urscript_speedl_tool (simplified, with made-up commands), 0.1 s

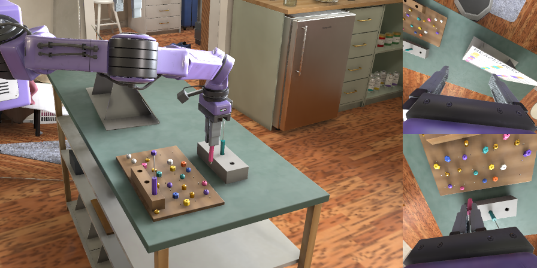R 51 583 1133, -1 100 -1, -44 0 90, 11. L -221 318 1485, 0 100 1, -63 0 77, 94. Base. Camera 721, 2 45 89, 100 -4 0

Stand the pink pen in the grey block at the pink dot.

right: speedl(in_tool([-0.123, 0.015, 0.014, -0.01, -0.01, -0.04]), a=5)
right: rq_move(235)
left: speedl(in_tool([0.000, 0.000, 0.000, 0.00, 0.00, 0.00]), a=5)
left: rq_move(0)
set_base([0.000, 0.000, 0.00])
